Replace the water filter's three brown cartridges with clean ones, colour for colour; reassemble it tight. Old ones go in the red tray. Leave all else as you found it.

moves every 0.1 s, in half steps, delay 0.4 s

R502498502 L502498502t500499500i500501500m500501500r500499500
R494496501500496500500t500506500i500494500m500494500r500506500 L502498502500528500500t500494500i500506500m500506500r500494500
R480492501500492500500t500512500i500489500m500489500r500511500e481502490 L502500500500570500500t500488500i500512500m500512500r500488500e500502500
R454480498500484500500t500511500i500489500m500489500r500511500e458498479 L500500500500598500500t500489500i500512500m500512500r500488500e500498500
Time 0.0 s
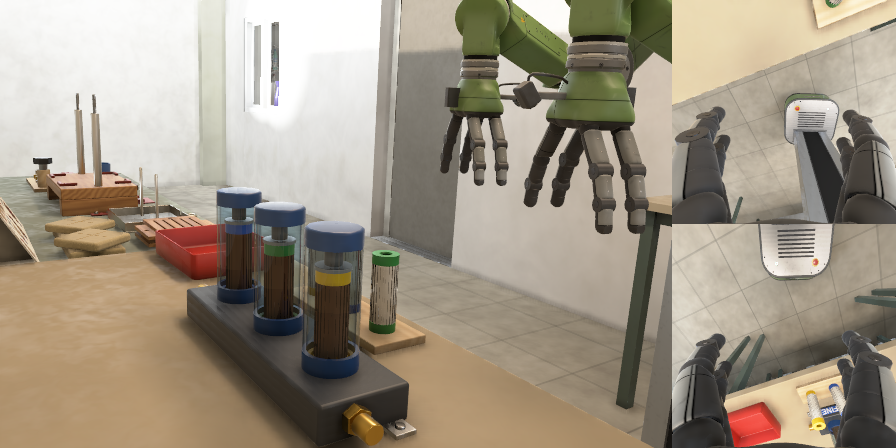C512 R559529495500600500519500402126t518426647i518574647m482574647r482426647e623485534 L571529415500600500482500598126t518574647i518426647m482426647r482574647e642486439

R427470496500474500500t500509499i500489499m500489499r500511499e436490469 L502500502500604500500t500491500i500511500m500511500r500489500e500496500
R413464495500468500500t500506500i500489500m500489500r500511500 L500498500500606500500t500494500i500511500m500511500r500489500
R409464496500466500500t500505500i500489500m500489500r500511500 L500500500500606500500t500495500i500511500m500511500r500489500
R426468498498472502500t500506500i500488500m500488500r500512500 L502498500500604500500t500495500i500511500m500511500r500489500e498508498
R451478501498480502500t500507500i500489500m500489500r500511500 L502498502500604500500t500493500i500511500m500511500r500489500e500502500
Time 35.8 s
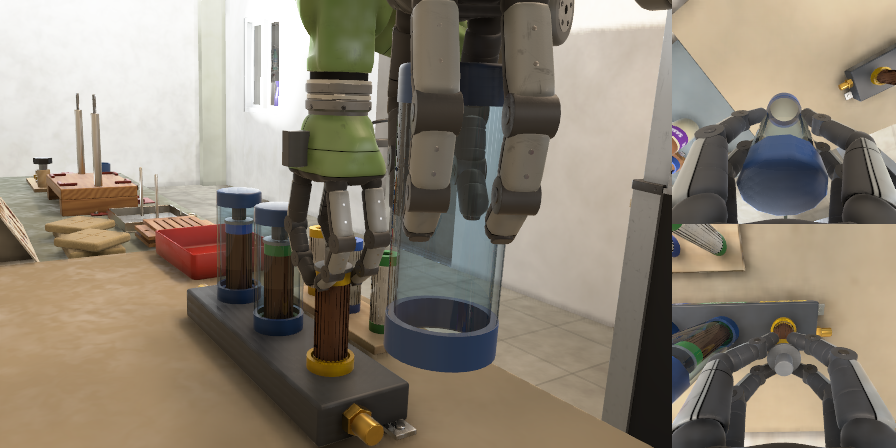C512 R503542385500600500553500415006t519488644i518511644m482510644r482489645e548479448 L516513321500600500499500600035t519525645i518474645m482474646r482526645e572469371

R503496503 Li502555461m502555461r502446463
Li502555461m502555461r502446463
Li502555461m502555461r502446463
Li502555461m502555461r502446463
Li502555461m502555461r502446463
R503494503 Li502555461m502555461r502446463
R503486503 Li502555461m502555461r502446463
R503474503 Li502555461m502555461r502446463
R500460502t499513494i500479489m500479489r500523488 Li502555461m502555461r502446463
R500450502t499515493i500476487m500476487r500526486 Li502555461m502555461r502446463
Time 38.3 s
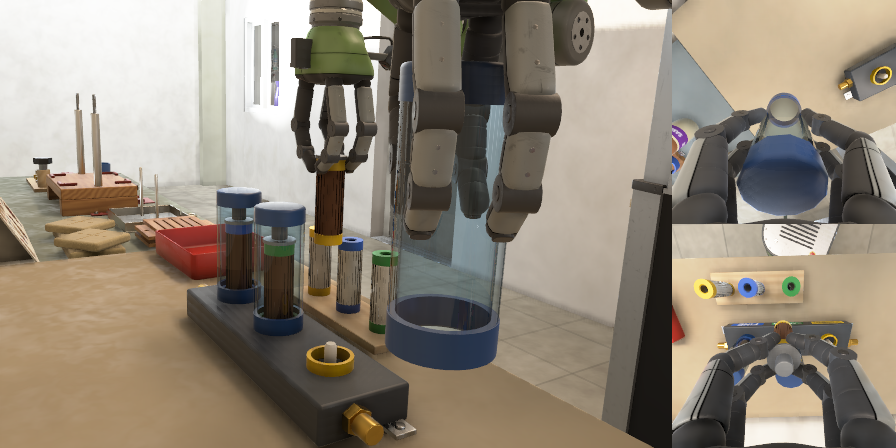C512 R498519426500600499553499415005t519489644i518510644m482510644r482489645e556478474 L516513321500600500499500600035t519525645i518474645m482474646r482526645e572469371

R445498592e475486526 Li502555460m502555461r502446462
R445500590 Li502555460m502555461r502446462
R443500591 Li502555461m502555461r502446463
R443500591i501473484m501474484r501529483 Li502555461m502555461r502446462
R443498591500500502500i501473484m501474484r501529483 Li502555461m502555461r502446462
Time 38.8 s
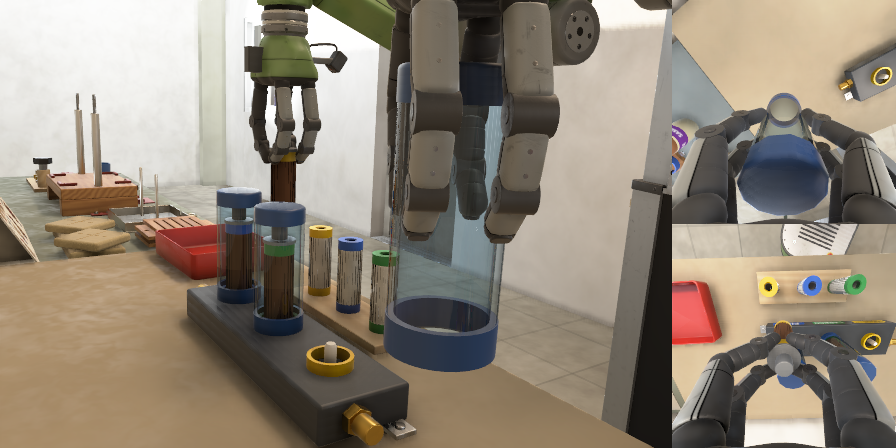C512 R482520451501600500553500415005t519489644i518510644m482510644r482489645e550476482 L516512321500600500499500600035t519525645i518474645m482474645r482526645e572469371

R446498590i501473484m501474484r501529483 Li502555461m502555461r503446463
R447496592t498516492i501473484m501474485r501529483 Li502555461m502555461r503446463
R446498590i501473484m501474485r501529483 Li502555461m502555461r503446463
R449498583i501473484m501474484r501529483 Li502555461m503555462r503446463
R463498562i501473484m501473484r501529483 Li502555461m503555462r503446463
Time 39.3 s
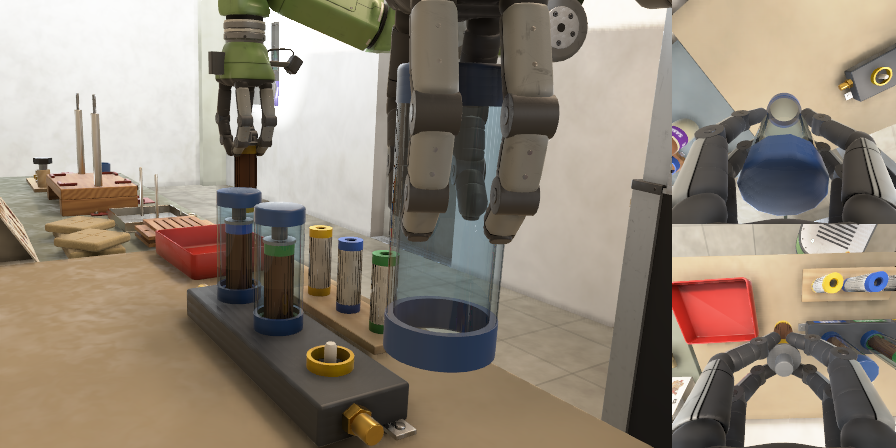C512 R466520476501600500553499415005t519489644i518510644m482510644r482489645e540473490 L516513321500600500499500600035t519525645i518474645m482474645r482526645e572469371

R478496540i501473484m501473484r501529483 Li503555461m503555462r503446463
R492498518i501473484m501473484r501529483 Li503555461m503555461r503446462
Ri501473484m501473484r501529483 Li503555461m503555461r503446462
Ri502473484m502473484r502529483 Li503555461m503555461r503446462
R502496500i502473484m502473484r502529483 Li503555461m503555461r503446462
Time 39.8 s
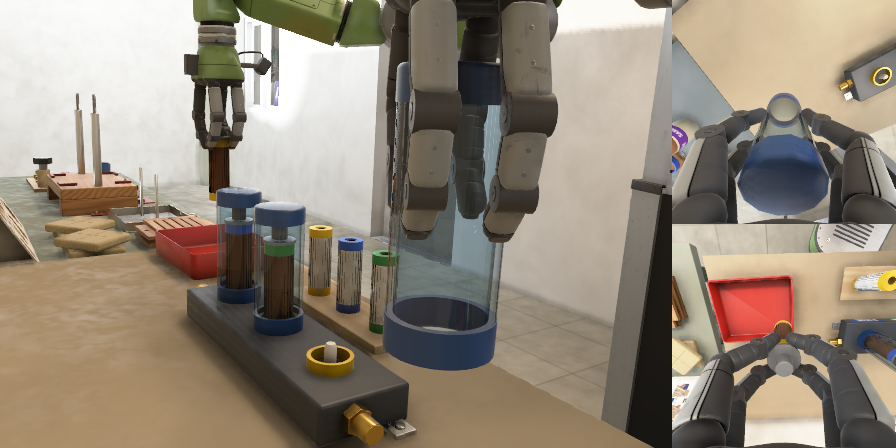C512 R453520495501600500553500415005t519489644i518510644m482510644r482489645e530469497 L516512321500600500499500600035t519525645i518474645m482474645r482526645e572469371

Ri502473484m502473484r502529483 Li503555461m503555461r503446462
R502502502i502473484m502473484r502529483 Li503555461m503555461r503446463
R504514501i502473484m502473484r502529483 Li503555461m503555461r503446463
R506532501i502473484m502473484r502529483 Li503555461m503555461r503446463
R504560501i502473484m502473484r502529483 Li503555461m503555461r503446463
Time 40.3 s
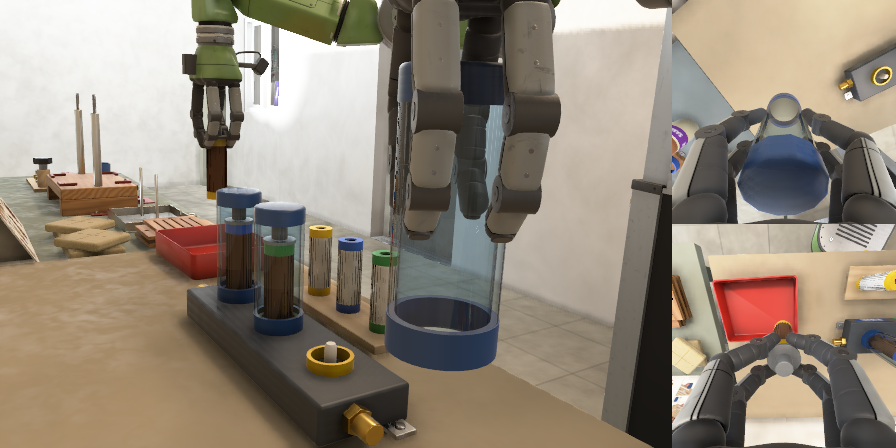C512 R453520495500600500553500415005t519489644i518510644m482510644r482489645e529469497 L516512321500600500499500600035t519525645i518474645m482474645r482526645e572469371

R505582503i502473484m502473484r502529483e502534500 Li503555461m503555461r503446463
R502590502i502473484m502473484r502529483e502532500 Li503555461m503555461r503446463
R502588502i502473484m502473484r502529483 Li503555461m503555461r503446463
R502568502i502473484m502473484r502529483 Li503555461m503555461r503446463
R502548502t499512494i501479489m501479489r501523488 Li503555461m503555461r503446463
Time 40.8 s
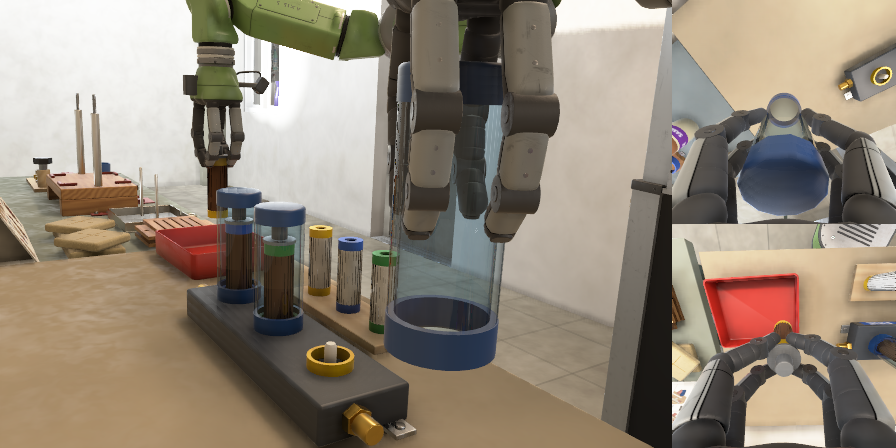C512 R453532495500600500553500415005t519489644i518510644m482510644r482489645e530475497 L516512321500600500499500600035t519525645i518474645m482474645r482526645e572469371

R502530502t500504498i501492497m501493497r501508497 Li503555461m503555461r503446463
R504518501t500499500i500501500m500501500r500499500 Li503555461m503555461r503446463
Rt500499500m500501500r500499500 Li503555461m503555461r503446463
R502500502t500499500i500502500m500502500r500499500 Li503555461m503555461r503446463
Rt500498500i500502500m500502500r500498500 Lt498462481i503555461m503555461r503446463
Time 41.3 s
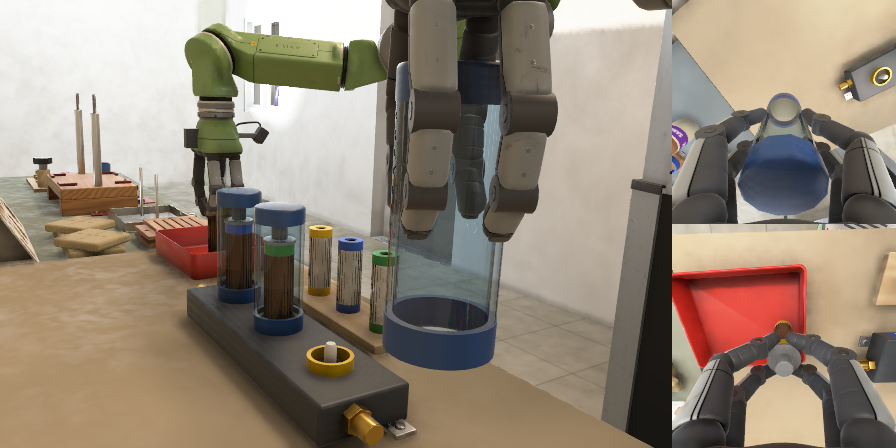C512 R453550495500600500553500415006t519489644i518510644m482510644r482488645e531482497 L516512321500600500499500600035t519525645i518474645m482474645r482526645e572469371

Rt499494500i500507500m500507500r500494500 Li503555461m503555461r503446463
Rt499490501i500510501m500510501r500491501 Li503555461m503555461r503446463
R502498502t499490502i500510502m500511502r500491502 Li503555461m503555461r503446463
R502488502t500495501i500505501m500506501r500495501 Li503555461m503555461r503446463
R502476500t500499501i500502501m500502501 Li503555461m503555461r503446463
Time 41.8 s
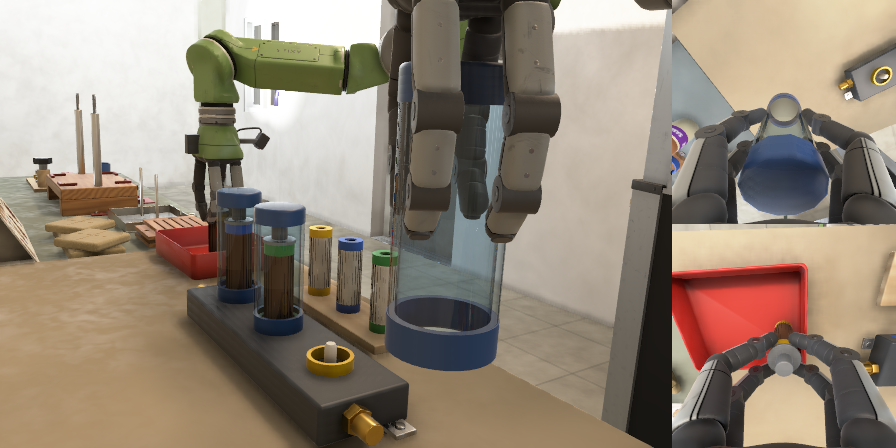C512 R453551495500600500553500415013t519485645i518514645m482514645r482485645e531482497 L516513321500600500499500600035t519525645i518474645m482474645r482526645e572469371

R498470498 Li503555461m503555461r503446463
R491470496 Li503555461m503555461r503446463
R484478493 Li503555461m503555461r503446463
R484488491 Li503555461m503555461r503446463
R490494494 Li503555461m503555461r503446463
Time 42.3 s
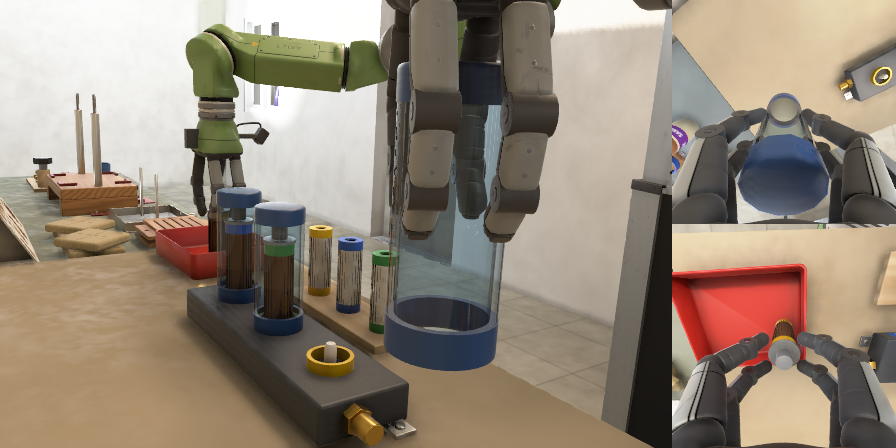C512 R453547495500600500553500415030t519477646i518523646m482523646r482477646e531481497 L516512321500600500499500600035t519525645i518474645m482474645r482526645e572469371

Li503555461m503555461r503446463
R502498502 Li503555461m503555461r503446463
Li503555461m503555461r503446463
Rt500503500i500497500m500498500r500502500 Li503555461m503555461r503446463
R502502502t500505500i500495500m500496500r500504500 Li503555461m503555461r503446463
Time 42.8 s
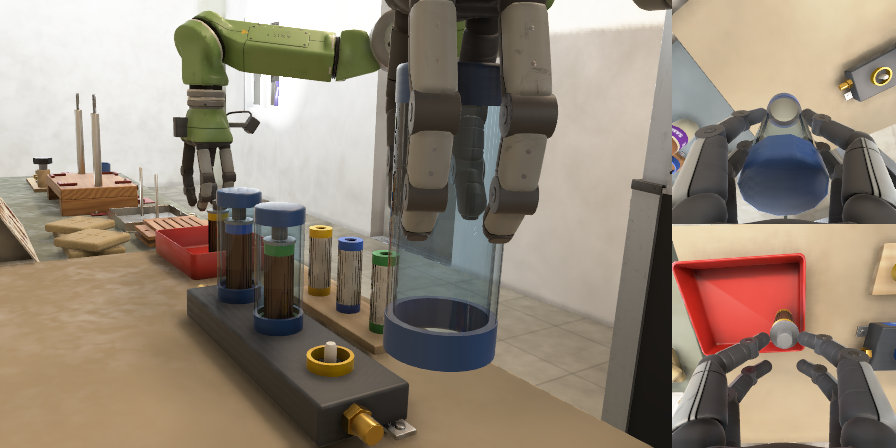C512 R449544493500600500553500415030t519477646i518523646m482523646r482477646e527478496 L516513321500600500499500600035t519525645i518474645m482474645r482526645e572469371

R502504502m500496500 Li503555461m503555461r503446463
Rt500505500i500495500m500496500r500504500 Li503555461m503555461r503446463
Rt500505500i500495500m500495500r500504500 Li503555461m503555461r503446463
Rt500505500i500495500r500504500 Li503555461m503555461r503446463
Rt500505500i500495500m500495500r500504500 Li503555461m503555461r503446463
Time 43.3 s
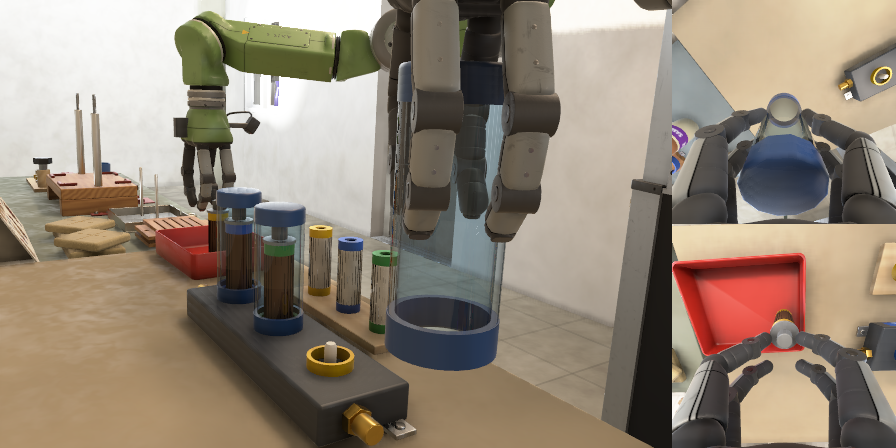C512 R450544493500600500553500415022t519481646i518519647m482520646r482480646e527478496 L516512321500600500499500600035t519525645i518474645m482474645r482526645e572469371

Rt500499500i500500499m500495500r500504500 Li503555461m503555461r503446463
Ri500500499r500504500 Li503555461m503555461r503446463
Rm500496500r500504500 Li503555461m503555461r503446463
R502496502t500504499i500495499m500498499r500502499 Li503555461m503555461r503446463
R502484502t500509497i500489496m500492496r500507496 Li503555461m503555461r503446463
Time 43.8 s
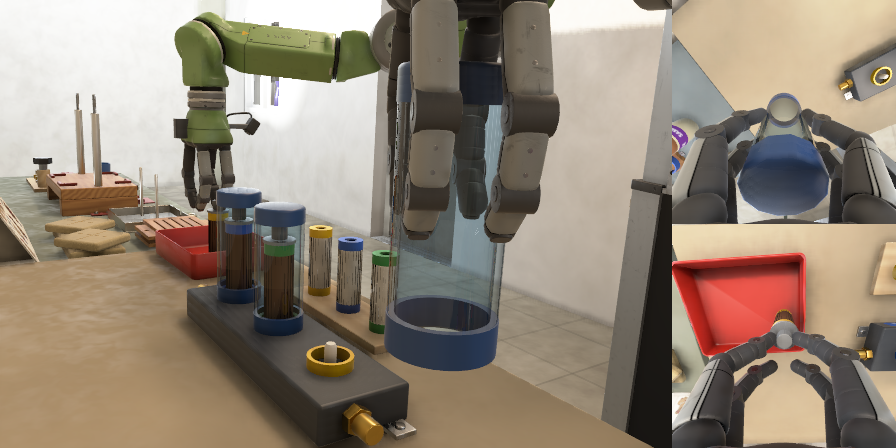C512 R450544493500600500553500415015t519485647i518516647m482514646r482485646e527478496 L516512321500600500499500600035t519525645i518474645m482474645r482526645e572469371

R502468502t500513495i500484494m500487494r500512494 Li503555461m503555461r503446463
R504452499t500512495i500483493m500487494r500512494 Li503555461m503555461r503446463
R507442496i500483493m500491496r500509496 Li503555461m503555461r503446463
R520452487 Li503555461m503555461r503446463
R536470478 Li503555461m503555461r503446463
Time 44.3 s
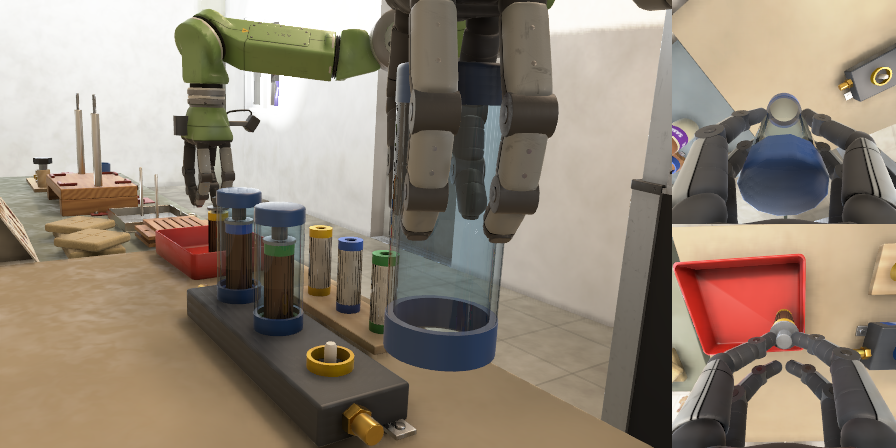C512 R450541493500600500553500415013t519486646i518515646m482506644r482493643e527477496 L516512321500600500499500600035t519525645i518474645m482474645r482526645e572469371

R557486461 Li503555461m503555461r503446463
R576494444 Li503555461m503555461r503446463
R586498436 Li503555461m503555461r503446463
R588500435 Li503555461m503555461r503446463
R586500436 Li503555461m503555461r503446463
